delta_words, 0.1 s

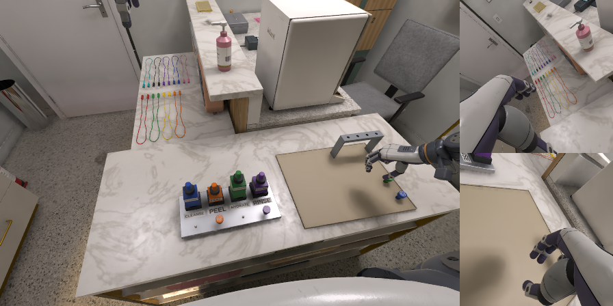R 506 578 388, 0 100 0, -74 0 68, 36, tips 15 21 124, 24 72 125, 6 72 125, -10 40 66, -22 39 60. L -195 128 465, 0 100 0, 20 0 -98, 96, tips 15 12 123, 21 -106 124, 4 -106 125, -13 -107 122, -28 -104 102. Base. Camera 688, 0 77 63, 100 0 0

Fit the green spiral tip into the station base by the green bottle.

R right 54 down 2 away 14 cw 3t500500500i500500500m500500500r500500500l500500500 L right 0 B500500500
